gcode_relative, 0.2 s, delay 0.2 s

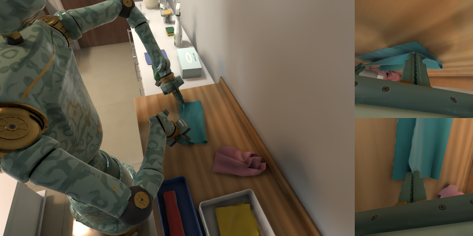R 503 -69 36, 54 18 -82, 78 25 57, 2. L 528 162 31, 38 -53 -76, 81 59 -1, 2. Base. Camera 371 -551 767, 12 63 -77, 98 -20 -1

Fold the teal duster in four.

T1 G91 G1 X-6.9 Y0.4 Z-3.9 A0.0 B0.0 C0.0 S0.0
T2 G91 G1 X-5.8 Y0.3 Z-4.9 A0.0 B0.0 C0.0 S0.0
